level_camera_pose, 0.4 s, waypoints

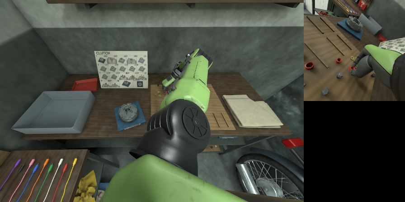R 120 609 575, 0 100 0, -95 0 -30, 4, tips 15 32 125, 16 60 126, 7 44 66, -10 42 59. Base. Head -66 52. Camera 652, 0 79 61, 100 0 0
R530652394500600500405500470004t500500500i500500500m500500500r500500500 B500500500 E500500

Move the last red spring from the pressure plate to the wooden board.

R530654394499600500405499468000t500506499i501493497m500500501
